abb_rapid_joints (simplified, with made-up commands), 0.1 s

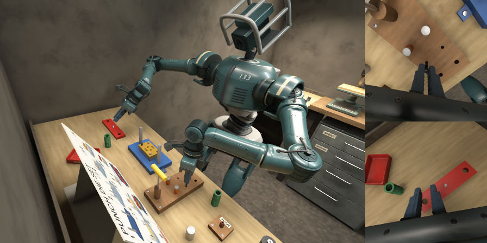R joints 75 65 -87 115 -139 76 84, 513 -340 99, 56 -27 -79, -44 -90 0, 18. L joints 73 36 -80 102 -104 92 4, 454 138 69, 1 0 -100, -86 -51 -1, 8. Torso joints 427. Base. Camera 832 463 594, -60 -62 -50, -76 64 11
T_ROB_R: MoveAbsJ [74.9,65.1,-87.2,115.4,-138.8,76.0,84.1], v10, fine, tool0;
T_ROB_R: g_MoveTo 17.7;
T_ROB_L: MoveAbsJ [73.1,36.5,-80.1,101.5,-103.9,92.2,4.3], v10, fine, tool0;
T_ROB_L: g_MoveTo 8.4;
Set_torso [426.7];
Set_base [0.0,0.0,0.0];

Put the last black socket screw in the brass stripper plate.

T_ROB_L: MoveAbsJ [76.3,35.6,-77.8,102.7,-100.0,96.3,7.0], v300, fine, tool0;
T_ROB_L: g_MoveTo 0.0;
